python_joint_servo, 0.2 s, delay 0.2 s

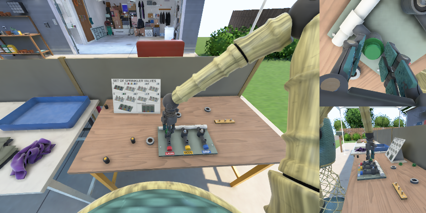R joints 133 19 36 126 -67 -42 136, 566 -61 95, 0 0 -100, -87 -49 0, 38. Torso joints 610. Base. Head 0 41. Camera 135 -1 667, 76 -1 -65, -1 -100 0
arm.servo_j([2.322, 0.336, 0.631, 2.196, -1.174, -0.726, 2.381])
arm.gripper.move(0.038)
torso.move(0.610)
base.move(0.000, 0.000, 0.000)
head.move(-0.007, 0.713)

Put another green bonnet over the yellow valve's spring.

arm.servo_j([2.316, 0.374, 0.668, 2.109, -1.104, -0.813, 2.272])
arm.gripper.move(0.055)
torso.move(0.609)
